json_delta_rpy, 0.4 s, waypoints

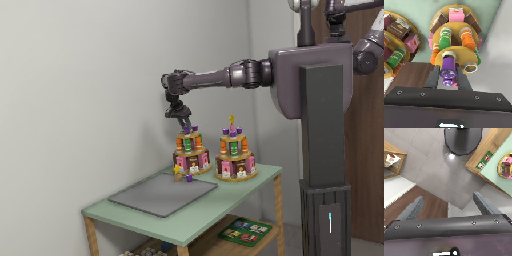R 375 -237 522, 0 0 -100, 0 100 0, 110. L 496 518 248, 31 -27 -91, 67 74 1, 34. Base. Camera -1534 467 730, 97 1 -23, -1 -99 -10

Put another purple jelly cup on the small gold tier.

{"right": {"position": {"x": 0.3, "y": -0.1, "z": -0.1}, "rotation": {"roll": -0.1, "pitch": 0.1, "yaw": 0.0}}, "left": {"position": {"x": 0.7, "y": 0.0, "z": -6.0}, "grip": 0.28}, "base": {"forward": -0.1, "left": 0.0, "turn_left": 0.0}}
